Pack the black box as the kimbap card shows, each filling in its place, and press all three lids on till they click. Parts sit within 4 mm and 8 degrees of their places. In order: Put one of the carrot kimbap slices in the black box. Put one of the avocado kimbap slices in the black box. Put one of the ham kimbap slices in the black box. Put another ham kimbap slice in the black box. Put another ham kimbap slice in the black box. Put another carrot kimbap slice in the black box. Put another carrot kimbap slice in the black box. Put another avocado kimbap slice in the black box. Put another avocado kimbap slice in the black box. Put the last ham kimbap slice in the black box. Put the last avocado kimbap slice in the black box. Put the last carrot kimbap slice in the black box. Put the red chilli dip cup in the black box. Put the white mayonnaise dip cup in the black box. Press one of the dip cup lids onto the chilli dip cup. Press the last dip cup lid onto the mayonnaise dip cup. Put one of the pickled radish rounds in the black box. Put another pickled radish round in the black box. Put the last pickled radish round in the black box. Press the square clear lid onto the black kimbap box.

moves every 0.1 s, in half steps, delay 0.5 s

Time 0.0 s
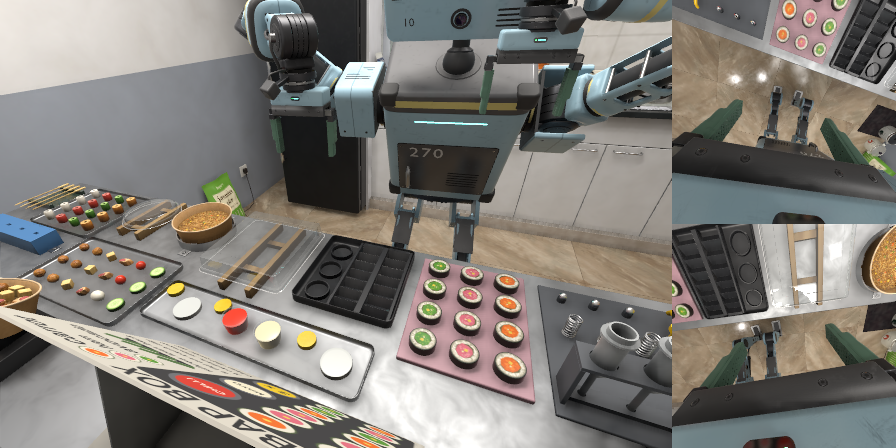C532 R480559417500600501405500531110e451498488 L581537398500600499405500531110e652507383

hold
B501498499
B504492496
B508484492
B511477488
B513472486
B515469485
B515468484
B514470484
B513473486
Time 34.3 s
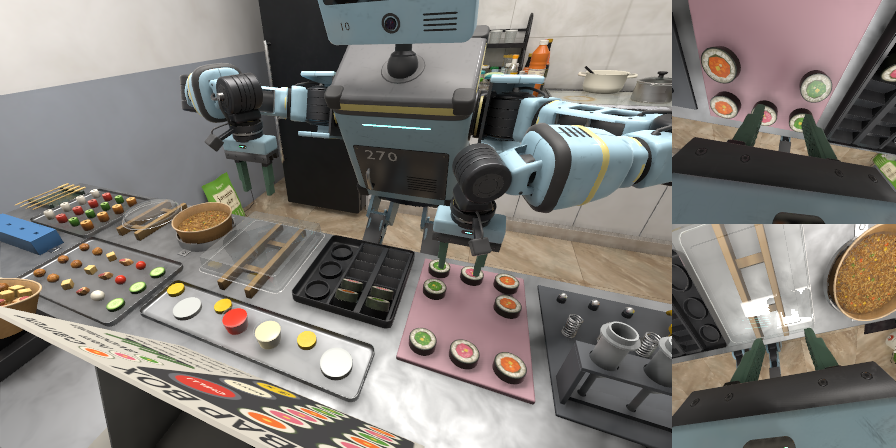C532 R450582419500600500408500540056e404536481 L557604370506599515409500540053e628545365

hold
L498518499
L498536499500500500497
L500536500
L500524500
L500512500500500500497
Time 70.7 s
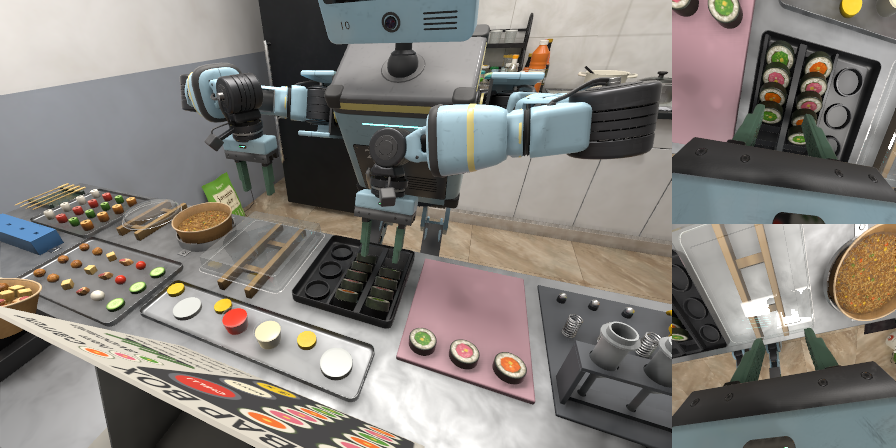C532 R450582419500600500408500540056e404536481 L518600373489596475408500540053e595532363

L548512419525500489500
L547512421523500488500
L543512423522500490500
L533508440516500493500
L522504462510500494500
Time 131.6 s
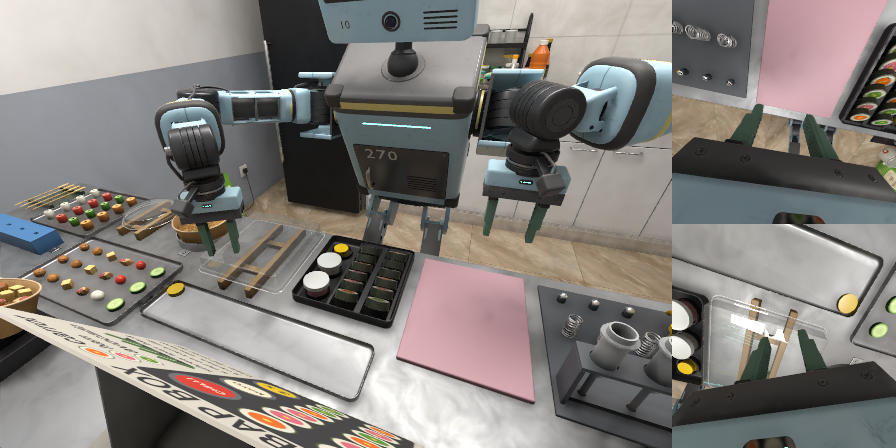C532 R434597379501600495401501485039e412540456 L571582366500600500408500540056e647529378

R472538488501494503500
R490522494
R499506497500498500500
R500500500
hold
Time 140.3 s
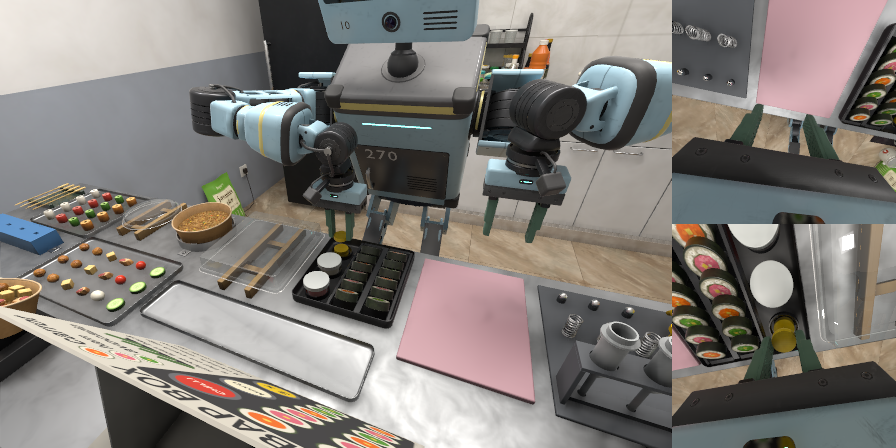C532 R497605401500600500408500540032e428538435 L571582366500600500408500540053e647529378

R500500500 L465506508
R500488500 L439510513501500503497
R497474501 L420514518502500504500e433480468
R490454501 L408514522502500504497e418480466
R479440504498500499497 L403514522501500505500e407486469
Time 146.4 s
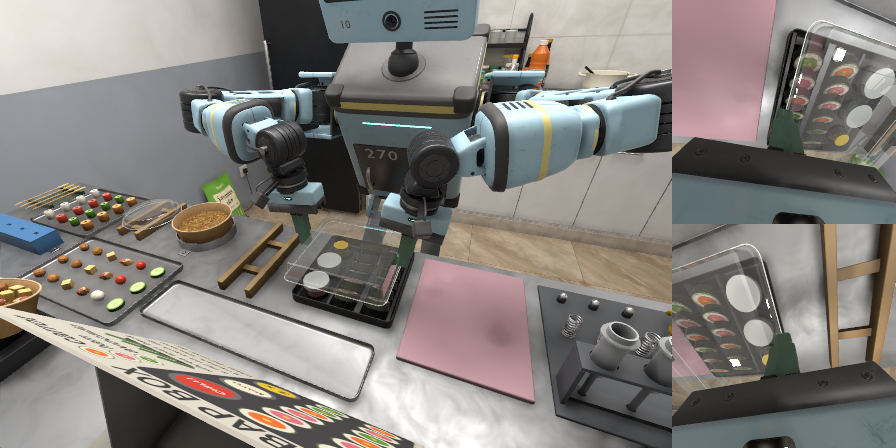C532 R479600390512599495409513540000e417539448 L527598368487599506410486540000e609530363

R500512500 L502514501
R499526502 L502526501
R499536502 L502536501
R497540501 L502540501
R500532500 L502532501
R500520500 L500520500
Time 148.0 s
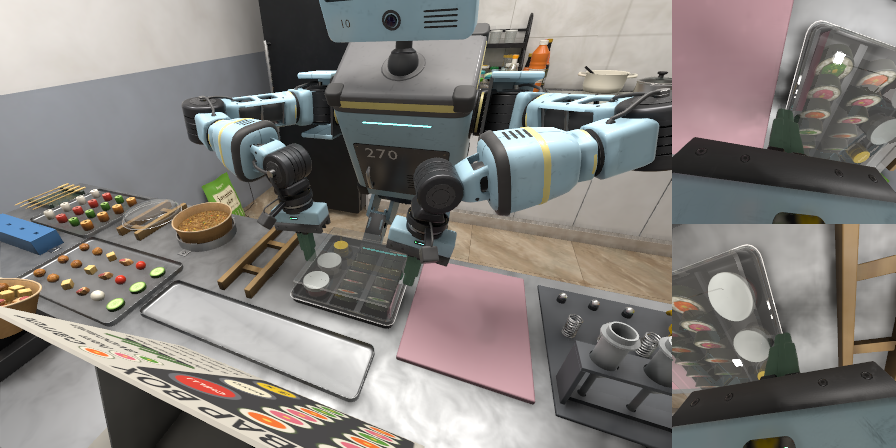C532 R480611390512599494409513540000e418545446 L530609368487599505409486539000e611537362

L494486503
hold
hold
hold
R505498499 L496500502
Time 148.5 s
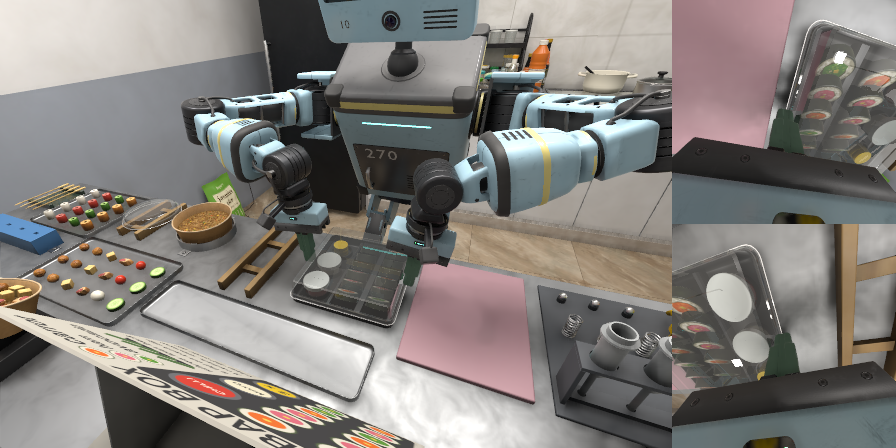C532 R480610390512599495409513540000e418545446 L530609368488599505409487539000e611536362

R505502499 L496504502
R505506499 L495506501
R504506498 L495504501
R500502500 L500500500
R496494502 L504492498e508494502
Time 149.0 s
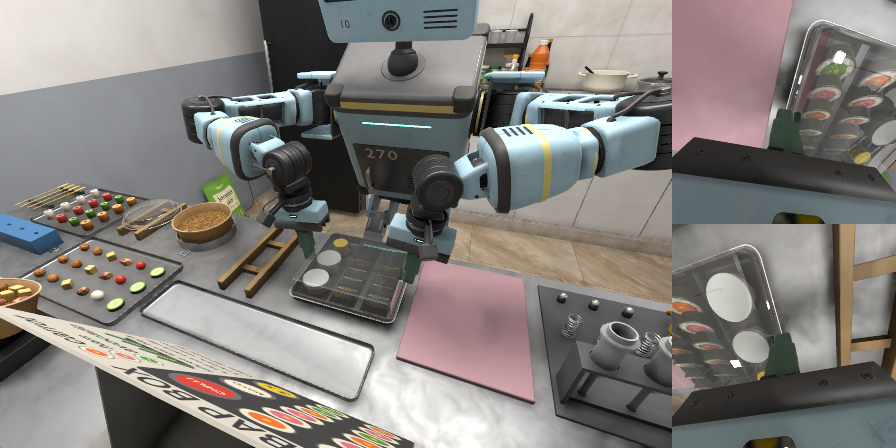C532 R480609390512599495409513540000e418545446 L530608368488599505409487539000e611536362

R492476505e493482512 L509474496e513484505
R488454509500500500540 L515454497500500500540e521476508
R484432519500500500540 L524432503500500500540e532468512
R481416528500500500540 L532416505502500501540e541462517
R480406537500500500540 L539406509502500501540
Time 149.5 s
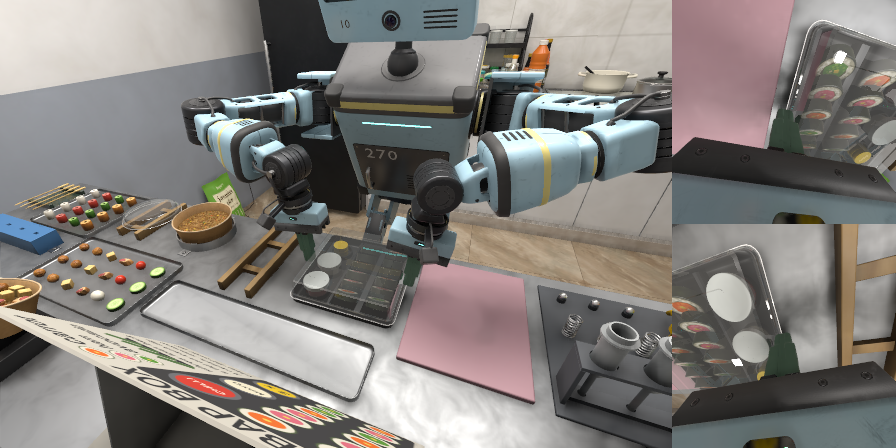C532 R480611390512599495409513540000e418545446 L530609368488599506409487539000e611537362

R480406542501500498535 L542406511500500500539
R481422535 L536422510
R486446524 L525444508
R493474512 L512472503
hold
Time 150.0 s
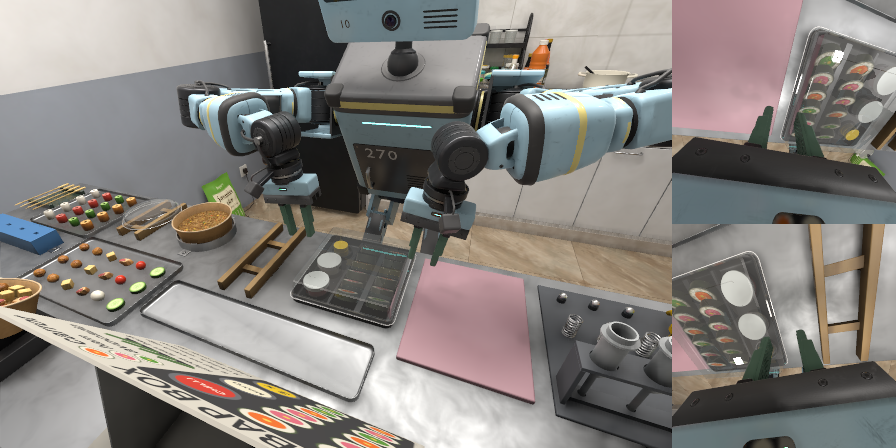C532 R475594395512599494409514540042e415538452 L536592368487599506409486539038e619530365

L500502500501500498500
R501500498 L500502500
hold
R500500500
L500500500
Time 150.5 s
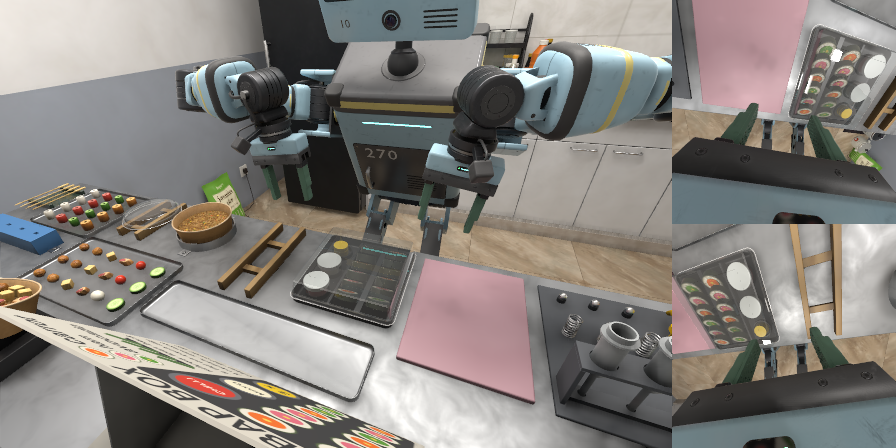C532 R472578402513599494409514540070e412531461 L544576370487599505409486539070e628524369

hold
hold
hold
hold
hold
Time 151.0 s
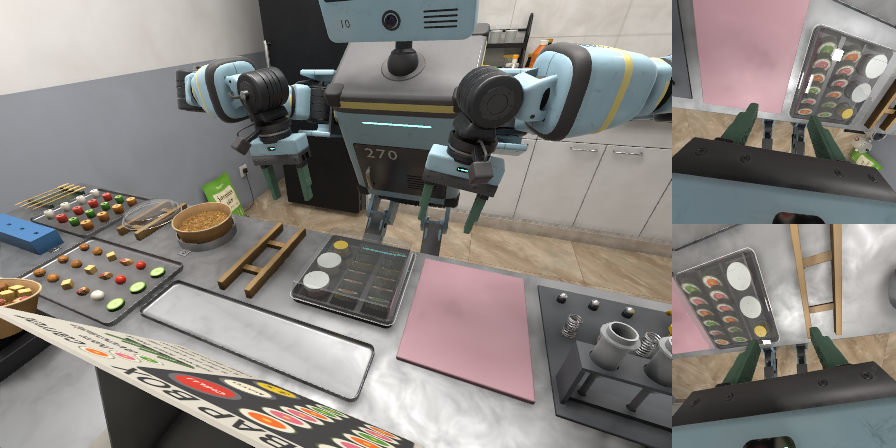C532 R472578401513599494409514540070e412531460 L544577370487599506409486539070e627524369

hold
hold
hold
hold
hold
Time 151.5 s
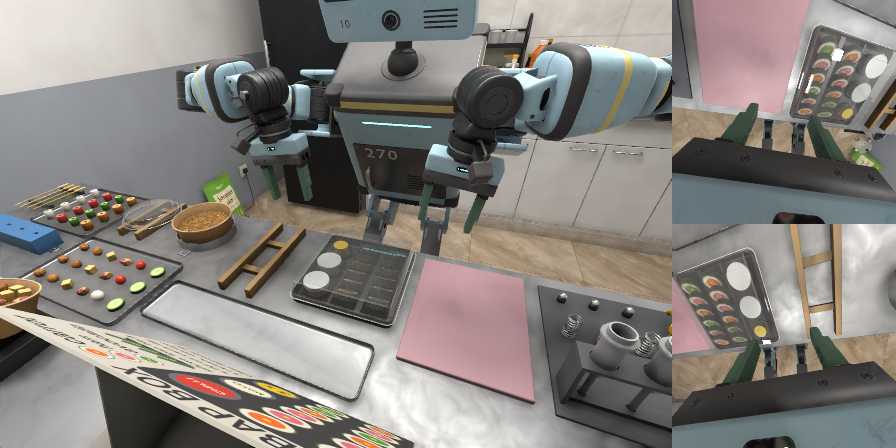C532 R472578401513599494409514540070e412531460 L544577370487599506409486539070e627524369

done
